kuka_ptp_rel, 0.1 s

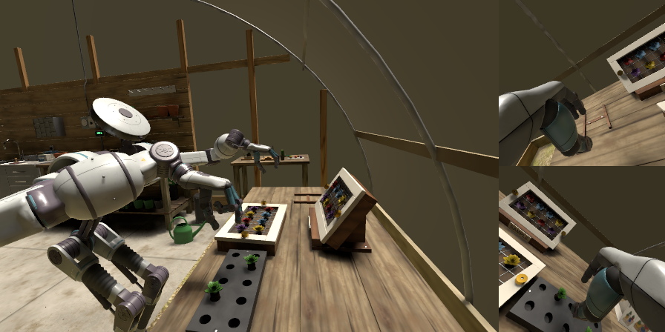R joints 119 71 -69 126 50 -76 52, 734 -325 176, 28 -13 -95, 96 3 28, 30, tips 21 23 153, 22 94 154, 9 54 93. L joints 111 66 -58 121 45 -80 60, 774 332 197, 34 5 -94, -93 -16 -34, 50, tips 21 -23 154, 33 -93 154, 9 -93 154. Torso joints 293. Base. Camera 951 -925 445, -22 96 -18, 98 21 -6

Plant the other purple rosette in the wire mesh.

R: PTP_REL {A1 0.48, A2 1.06, A3 -0.41, A4 -0.44, A5 -0.93, A6 -0.26, A7 2.86}
R: GRIP(30.6)
L: GRIP(50.3)
